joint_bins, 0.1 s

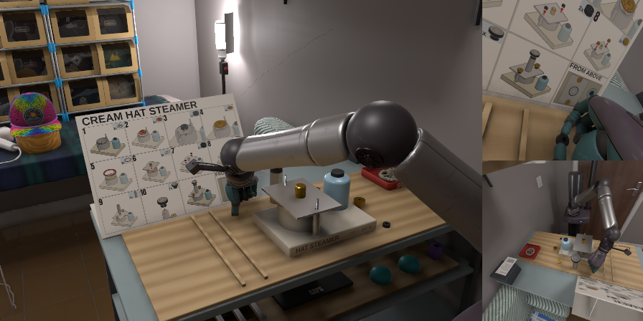R joints -46 53 -36 68 -7 44 64, 685 208 22, 3 -2 -100, 85 -53 3, 4, tips 18 32 106, 18 60 108, 6 43 67, -10 40 60, -21 40 54. Torso joints 593. Base. Camera -161 690 586, 79 -47 -40, -52 -86 -2

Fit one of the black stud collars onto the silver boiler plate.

129 118 129 131 126 129 119 0 128 128 128 128 128 128 128 128 127 128 128 128 128 128 127 128 128 128 128
